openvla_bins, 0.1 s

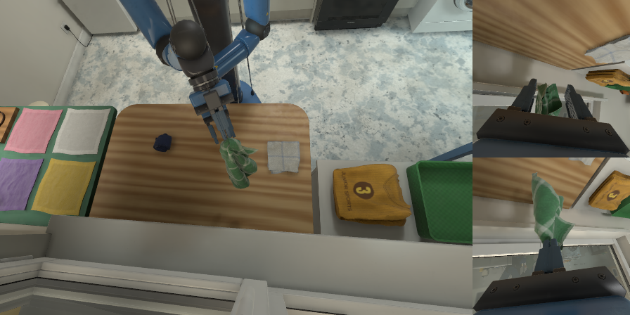R -27 -63 550, 33 83 45, 92 -38 1, 2. L -43 -75 800, 37 91 16, 93 -37 0, 57. Base. Camera 1028, -12 -32 -94

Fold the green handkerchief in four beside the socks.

132 128 127 128 128 128 3 128 131 129 120 131 127 154 128 128 128
